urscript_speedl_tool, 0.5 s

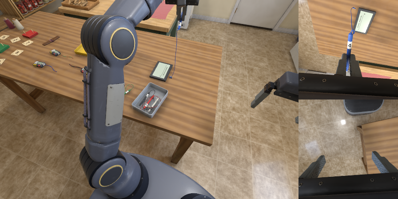R 379 362 218, 0 100 0, -89 0 45, 110. L 126 261 589, 16 92 37, -96 6 27, 7. Camera 624, 0 81 58, 100 0 0

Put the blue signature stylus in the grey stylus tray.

speedl(in_tool([0.000, 0.000, 0.000, 0.00, 0.00, 0.00]), a=5) # right
rq_move(0) # right
speedl(in_tool([0.168, 0.062, -0.089, 0.00, 0.43, 0.36]), a=5) # left
rq_move(255) # left
